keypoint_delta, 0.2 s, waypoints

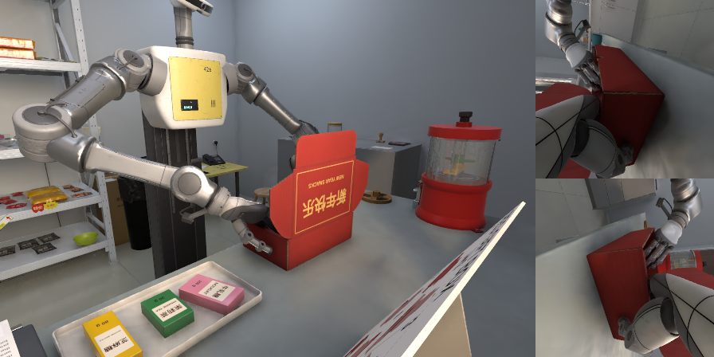R 1 331 607, 50 72 -48, 70 -1 72, 4, tips 21 59 125, 25 79 136, 8 78 138, -15 77 131. L 190 332 799, 49 70 -51, 71 2 71, 6, tips 19 -51 128, 27 -73 136, 7 -74 135, -14 -75 134. Base. Camera 1165, 0 25 97, 100 0 0

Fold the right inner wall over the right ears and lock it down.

R500504500503500502496500496t500499500i500501500m500501500r500501500 L500503500503500504497500497t500501500i500499500m500499500r500499500 B500500500
